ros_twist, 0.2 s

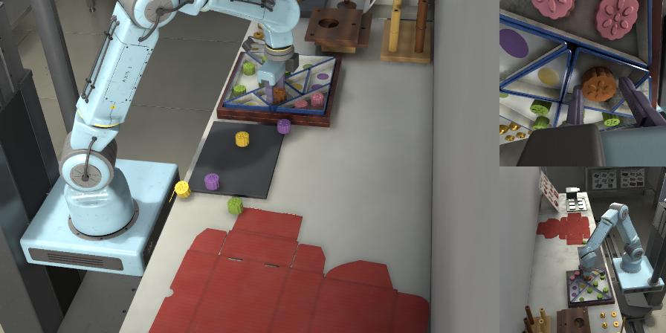R 443 276 38, -1 1 -100, -26 -97 0, 49. Camera 694 -1077 942, -19 75 -64, 98 20 -6

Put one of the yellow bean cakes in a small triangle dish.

twist: {linear: {x: -0.001, y: 0.006, z: 0.052}, angular: {x: 0.00, y: 0.00, z: 0.00}}
gripper: {position: 0.049}
